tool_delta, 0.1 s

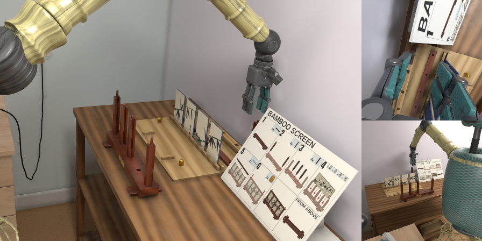R 321 601 1428, -1 100 -1, -92 -1 -39, 46. Base. Camera 849, 4 43 90, 99 -10 0

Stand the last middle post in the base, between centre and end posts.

R499477514501500499500 B500500500
